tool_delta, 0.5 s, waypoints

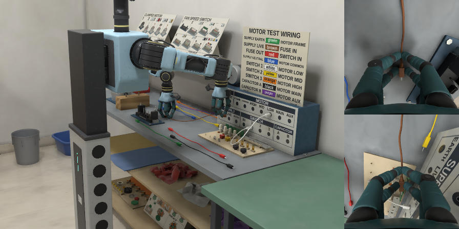R 236 538 1921, 0 100 0, 68 0 73, 0, tips 19 -4 131, 19 6 132, -19 10 130, -19 -11 130. L -22 621 2163, 0 100 0, -68 1 -74, 0, tips 19 6 132, 19 -8 133, -19 -13 131, -19 14 131. Base. Camera 1437, 0 27 96, 100 -1 0

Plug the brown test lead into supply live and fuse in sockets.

R500501501500500500500t500528481i500461469m500464474r500536474 L499500504500499500500t500471480i500540468m500539473r500461473 B500500500
